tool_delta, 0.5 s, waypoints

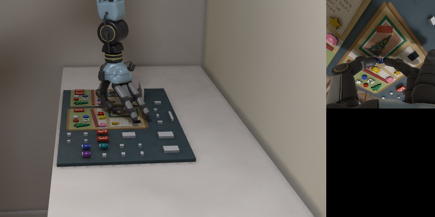R -149 659 1764, 2 100 -2, 75 -3 -66, 19, tips 0 -23 158, 30 123 159, 0 19 160, -30 122 159. Camera 1542, 1 34 94, 100 -3 0

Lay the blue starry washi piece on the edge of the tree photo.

R500499510500500500499t500500499i500500500m500500500r500504497
